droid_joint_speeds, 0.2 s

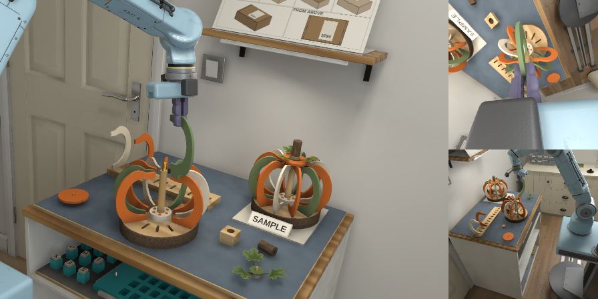R joints -5 27 -28 91 -19 77 69, 545 -157 321, -7 -16 -99, -93 38 0, 5. Torso joints 592. Base. Camera -264 -664 610, 85 41 -34, 47 -87 12

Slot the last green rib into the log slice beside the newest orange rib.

[0.02, 0.30, -0.01, 0.38, 0.42, -0.72, 0.48, 1.00, 0.000, 0.000, 0.000, 0.00]
